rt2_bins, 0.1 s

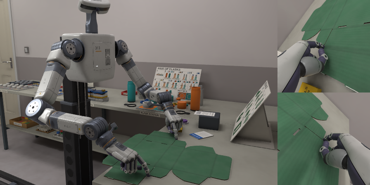R 593 -383 796, 18 3 -98, 97 19 18, 0, tips 33 78 95, 28 110 121, 6 40 64, -10 38 59, -22 37 54. L 550 64 798, 12 -8 -99, -81 56 -15, 0, tips 33 -78 94, 29 -111 121, 6 -40 64, -10 -38 59, -22 -37 55. Base. Camera 1060 -1052 1280, -53 82 -20, 84 55 0

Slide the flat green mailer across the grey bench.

0 122 126 128 127 129 139 255 128 128 128 128 127 128 128 128 128 128 128 128 128 128 128 126 130 128 128 129 122 255 128 128 128 128 128 128 128 128 128 128 128 128 128 128 128 128 128 128
